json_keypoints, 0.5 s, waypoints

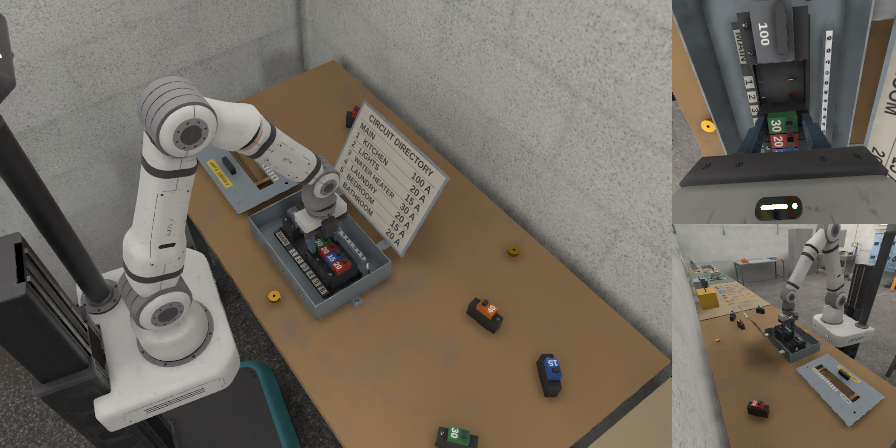R 436 80 929, 0 0 -100, 98 20 0, 52. Base. Camera 185 -679 2019, 22 57 -79, 93 -38 -2
{"arm": {"points": [436.0, 79.9, 1049.1, 401.1, 72.4, 929.1, 471.1, 87.1, 929.2]}, "base": [0.0, 0.0, 0.000]}

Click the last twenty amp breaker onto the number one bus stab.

{"arm": {"points": [436.2, 80.2, 1078.8, 395.0, 71.4, 958.8, 477.4, 88.5, 958.7]}}
